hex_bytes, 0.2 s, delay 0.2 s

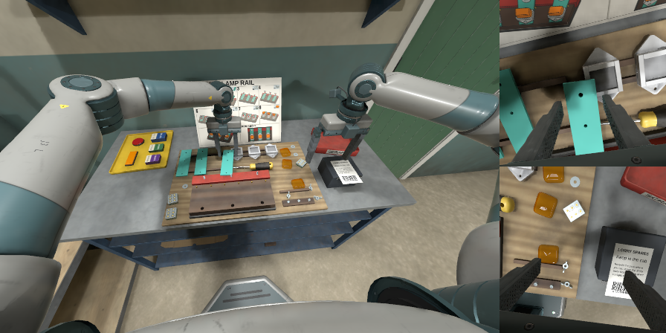R 277 429 414, 0 100 0, 99 0 11, 128. L -98 523 532, 1 100 -9, 100 -1 3, 61. Base. Camera 579, 0 76 65, 100 0 0

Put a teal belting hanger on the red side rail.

800800800800800800000800800800800800800850800800800
